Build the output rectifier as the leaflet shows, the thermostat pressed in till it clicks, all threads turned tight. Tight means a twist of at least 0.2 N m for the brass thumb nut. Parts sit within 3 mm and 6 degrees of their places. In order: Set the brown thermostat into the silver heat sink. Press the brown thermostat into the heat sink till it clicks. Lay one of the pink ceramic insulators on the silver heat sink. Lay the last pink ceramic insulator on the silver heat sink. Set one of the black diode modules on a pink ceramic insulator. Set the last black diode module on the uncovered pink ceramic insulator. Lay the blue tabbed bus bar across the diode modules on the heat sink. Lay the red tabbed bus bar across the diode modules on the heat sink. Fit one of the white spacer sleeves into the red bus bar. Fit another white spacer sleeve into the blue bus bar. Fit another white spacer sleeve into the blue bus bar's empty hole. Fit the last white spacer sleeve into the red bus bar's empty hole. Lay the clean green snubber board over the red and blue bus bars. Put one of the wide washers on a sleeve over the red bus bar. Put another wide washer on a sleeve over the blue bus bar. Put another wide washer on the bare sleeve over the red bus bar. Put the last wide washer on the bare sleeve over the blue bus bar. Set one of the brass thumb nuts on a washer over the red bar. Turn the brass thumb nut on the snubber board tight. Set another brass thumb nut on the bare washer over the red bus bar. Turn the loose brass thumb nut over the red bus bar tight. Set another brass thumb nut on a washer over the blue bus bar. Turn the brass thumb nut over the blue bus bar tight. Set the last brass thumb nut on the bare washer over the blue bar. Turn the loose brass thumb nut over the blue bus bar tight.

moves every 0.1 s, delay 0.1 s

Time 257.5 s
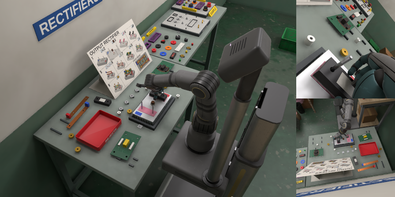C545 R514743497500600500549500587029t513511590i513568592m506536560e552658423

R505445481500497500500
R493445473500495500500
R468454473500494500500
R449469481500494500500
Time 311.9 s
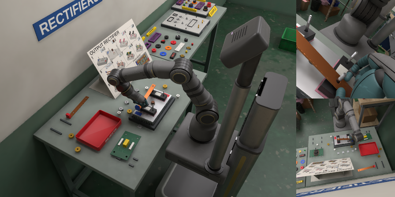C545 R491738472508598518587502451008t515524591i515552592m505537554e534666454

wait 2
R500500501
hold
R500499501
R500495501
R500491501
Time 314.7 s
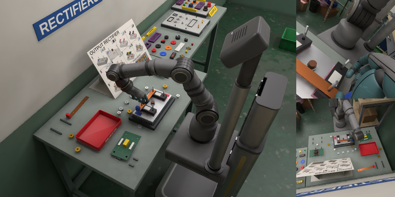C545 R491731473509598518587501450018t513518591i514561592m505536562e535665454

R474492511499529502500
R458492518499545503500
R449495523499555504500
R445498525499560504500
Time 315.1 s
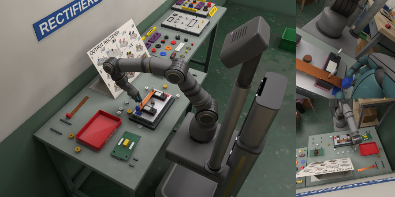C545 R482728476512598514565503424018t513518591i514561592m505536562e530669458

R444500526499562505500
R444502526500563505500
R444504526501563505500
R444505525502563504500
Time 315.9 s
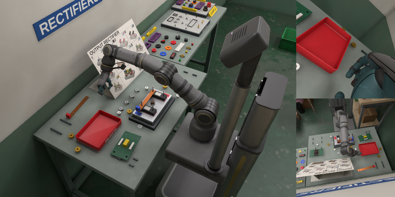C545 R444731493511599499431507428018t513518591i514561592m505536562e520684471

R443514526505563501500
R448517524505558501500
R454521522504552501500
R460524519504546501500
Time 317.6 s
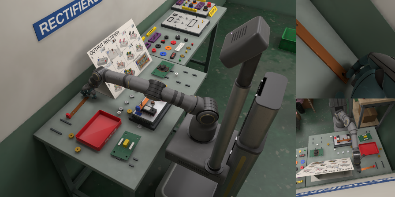C545 R419756505508600496410509542018t513518591i514561592m505536562e508699461

R501502500
Ri500501501
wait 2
R502502500500500499500
R503502499
R505502498
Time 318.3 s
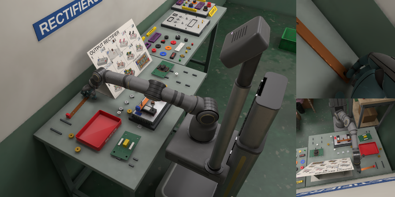C545 R419757505508600496410508542018t513518591i514561591m505536562e508699461

R507502498i499501502
R510502496
R513502495
R516502494
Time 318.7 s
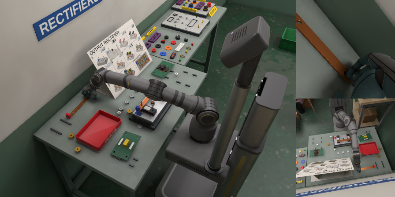C545 R420757505508600497410508542019t513518591i514562591m505536562e509697459

R517503493e506484485
R517503493
R517503492
R517503493
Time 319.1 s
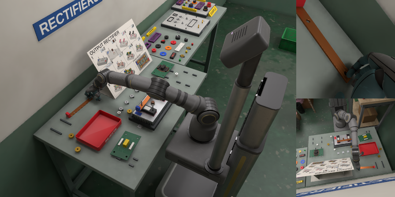C545 R425757502508600497410508542019t513518591i514562592m505536562e511691454

R518503493
R517503493i500499501
R518503493
R517503493
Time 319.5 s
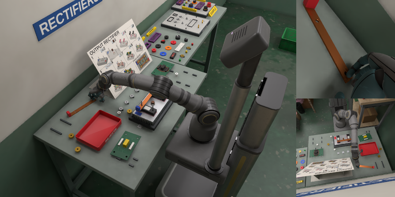C545 R431757500507600497410508542019t513518591i514562592m505536562e514685451

R518503492
R517503493
R517503492
R517503493
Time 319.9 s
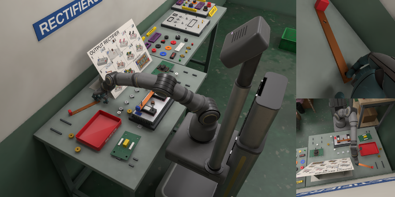C545 R436757497508600497410508542019t513518591i514561591m505536562e518680449

R516503493
R514503494
R511503496
R507503498
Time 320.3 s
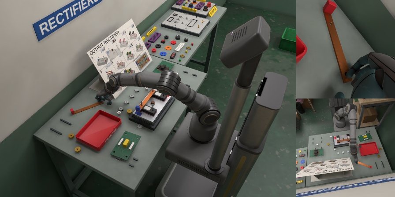C545 R441757495508600497410508542019t513518591i514561591m505536562e521676447

R504502499
R502499499
R502495500
R501490500
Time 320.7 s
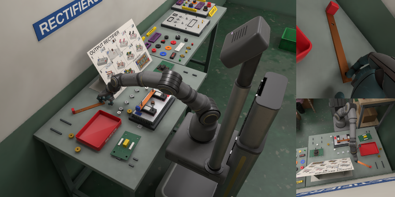C545 R442757494508600497410509542019t513518591i514561592m505536562e522675447

R501486501
R500488500i500500499
hold
R500497501
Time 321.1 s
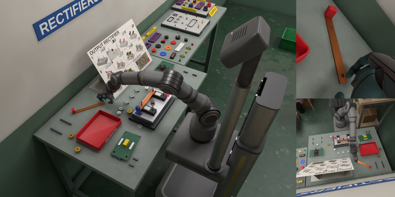C545 R443753494509600497410509542019t513518591i514561592m505536562e523674446

hold
hold
R484486493505498497500t500501500i500499500
R466474485511494495500t501503499i501496499m500500499
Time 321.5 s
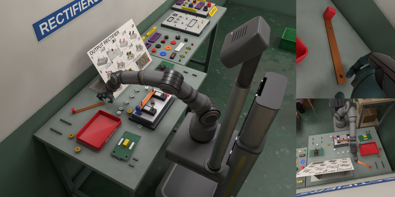C545 R443752494509600497410509542019t513518591i514561592m505536562e523674446

R443471474519483494500t500501500i500499500m499500500
R431480469523470494500t500503499i500497499m500500499
R428491466525455496500t500501500i500500501m500500501
R433500468524445499500i500498500
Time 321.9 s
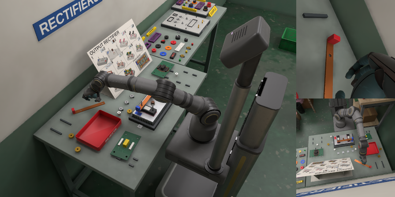C545 R424744487514597521403509522015t514520590i514558591m505536562e516683442

R444507473521441503500t501503499i501496499m500500499
R456511480516444505500t501500500i500501500m500501500
R473508489510461505500i500501500m500501500
Rt500499501m500500501
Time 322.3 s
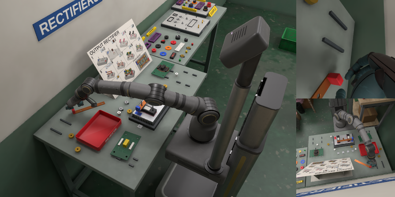C545 R404746478490589545409510460013t514522590i515557591m505537562e508696450

R496499500501493502500
hold
hold
R500500501
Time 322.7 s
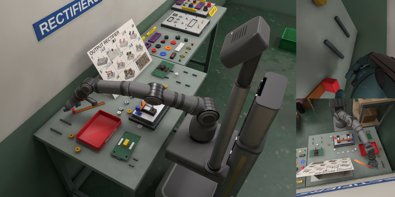C545 R402747478483587546414510451014t514521591i514558591m505537563e507698453

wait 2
R507491517e503493503
R512486533
R517492545
R516506544
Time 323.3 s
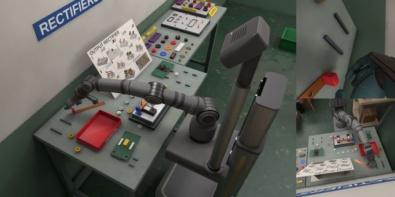C545 R404745482483587546414509451014t514521591i514558591m505537563e508697455

R512511531
hold
R502502505
hold
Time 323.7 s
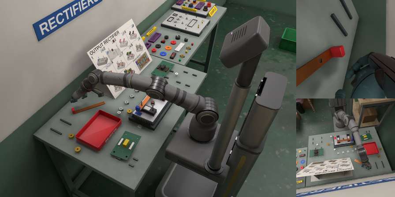C545 R408747494483587546414509451014t514521591i514558591m505537563e510694460

hold
B500501500
B500510500
B500524500
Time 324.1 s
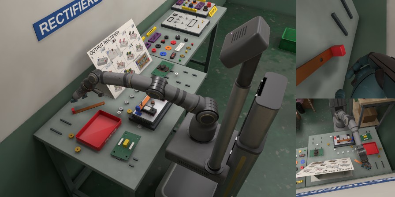C545 R408747494483587546413509451014t514521591i514558591m505537563e510694460

B500536500
B499537500
B499527500
hold
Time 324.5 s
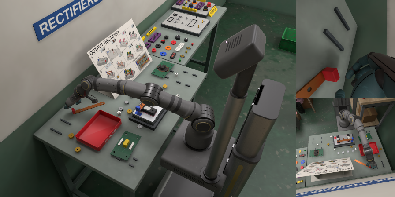C545 R402747483483587546414509451014t514521591i514558591m505537563e504694449

hold
hold
hold
hold
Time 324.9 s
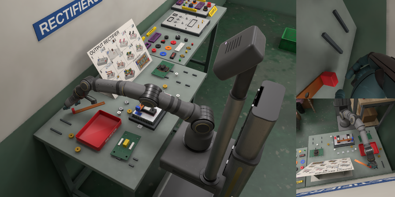C545 R401747481483587546413509451014t514521591i514558591m505537563e503694447

hold
hold
R499506500501507497500
R499514498501512494500
R498520497501512494500
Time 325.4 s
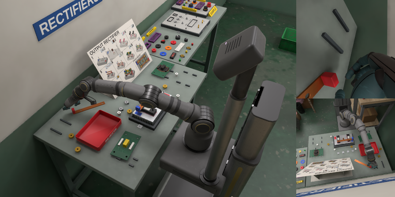C545 R401748481487587547412511454014t514521591i514558591m505537563e502695446

R500521499501507496500
R500515500
hold
hold
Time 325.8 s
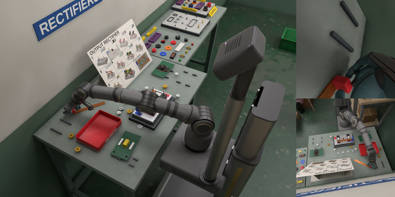C545 R400754480495587548409516462014t514521591i514558591m505537563e499701444

hold
Rt500503500i500498501
Rt500505500i500495501
Ri500495500
Ri501494500
Rt500502500i501494500
